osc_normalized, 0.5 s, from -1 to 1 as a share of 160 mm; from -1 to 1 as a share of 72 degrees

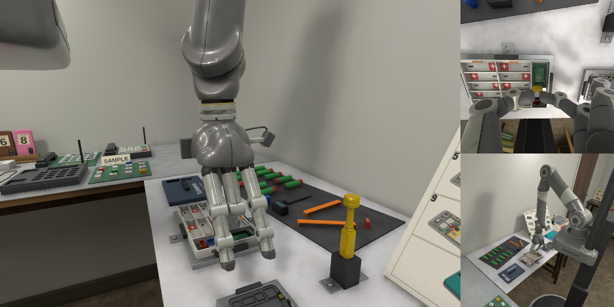R 361 -59 54, 0 -4 -100, -17 -99 3, 7, tips 0 -17 158, 30 105 172, 0 13 160, -30 105 172. Camera 184 -407 270, 47 85 -24, 87 -49 -3

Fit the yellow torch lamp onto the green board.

[-0.037, -0.002, -0.017, 0.001, 0.002, 0.021, 1.00, 0.000, 0.000, 0.000, 0.000, 0.000, 0.000, 0.000, 0.000, 0.000, 0.000, 0.000, 0.000]
